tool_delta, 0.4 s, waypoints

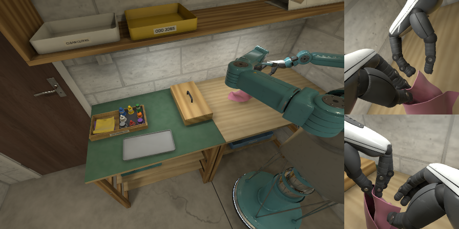R 545 615 852, -60 73 -33, -48 0 88, 23, tips 15 27 124, 21 65 125, 4 66 125. L 495 606 841, 8 100 -3, -42 0 -91, 0, tips 14 -39 125, 21 -48 125, 5 -47 126. Base. Camera 1609, -4 75 66, 100 6 0

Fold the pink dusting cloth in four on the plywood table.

R500500517500499500492t501508499i500495499m500497499 L500500500500500500501t504473489i498516492m500508495 B500500500
